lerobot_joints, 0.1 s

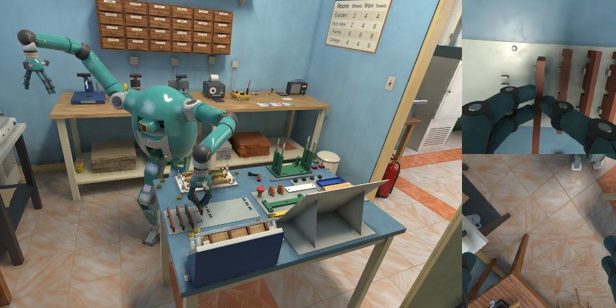R joints 29 144 -8 78 -38 100 85, 373 -481 407, 0 0 -100, 0 100 0, 126, tips 0 -75 146, 12 74 147, -12 74 147. L joints 102 79 -86 69 -77 81 -43, 576 455 95, 1 0 -100, 58 -81 0, 2, tips 0 9 145, 12 -10 147, -12 -10 146. Torso joints 420. Base. Camera 1453 743 805, -88 -17 -45, -24 97 9
{"right_j1.pos": 28.9, "right_j2.pos": 144.1, "right_j3.pos": -7.8, "right_j4.pos": 78.3, "right_j5.pos": -38.2, "right_j6.pos": 100.5, "right_j7.pos": 84.9, "right_grip.pos": 100, "right_thumb_x.pos": 0.0, "right_thumb_y.pos": -74.9, "right_thumb_z.pos": 145.6, "right_index_x.pos": 11.5, "right_index_y.pos": 73.6, "right_index_z.pos": 146.7, "right_middle_x.pos": -11.5, "right_middle_y.pos": 73.6, "right_middle_z.pos": 146.7, "left_j1.pos": 101.8, "left_j2.pos": 79.1, "left_j3.pos": -86.3, "left_j4.pos": 68.6, "left_j5.pos": -76.8, "left_j6.pos": 80.6, "left_j7.pos": -43.3, "left_grip.pos": 2, "left_thumb_x.pos": 0.0, "left_thumb_y.pos": 9.2, "left_thumb_z.pos": 144.7, "left_index_x.pos": 11.5, "left_index_y.pos": -9.8, "left_index_z.pos": 146.6, "left_middle_x.pos": -11.5, "left_middle_y.pos": -10.1, "left_middle_z.pos": 146.3, "t1.pos": 419.7, "forward.pos": 0.0, "left.pos": 0.0, "turn_left.pos": 0.0}

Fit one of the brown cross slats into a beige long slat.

{"right_j1.pos": 29.0, "right_j2.pos": 144.1, "right_j3.pos": -7.8, "right_j4.pos": 78.4, "right_j5.pos": -38.2, "right_j6.pos": 100.5, "right_j7.pos": 84.9, "right_grip.pos": 100, "right_thumb_x.pos": 0.0, "right_thumb_y.pos": -74.9, "right_thumb_z.pos": 145.6, "right_index_x.pos": 11.5, "right_index_y.pos": 73.6, "right_index_z.pos": 146.8, "right_middle_x.pos": -11.5, "right_middle_y.pos": 73.6, "right_middle_z.pos": 146.8, "left_j1.pos": 103.3, "left_j2.pos": 86.4, "left_j3.pos": -85.7, "left_j4.pos": 84.9, "left_j5.pos": -78.2, "left_j6.pos": 81.2, "left_j7.pos": -33.8, "left_grip.pos": 0, "left_thumb_x.pos": 0.0, "left_thumb_y.pos": -9.4, "left_thumb_z.pos": 133.9, "left_index_x.pos": 11.5, "left_index_y.pos": 6.9, "left_index_z.pos": 138.8, "left_middle_x.pos": -11.5, "left_middle_y.pos": 5.4, "left_middle_z.pos": 138.9, "t1.pos": 419.6, "forward.pos": 0.0, "left.pos": 0.0, "turn_left.pos": 0.0}
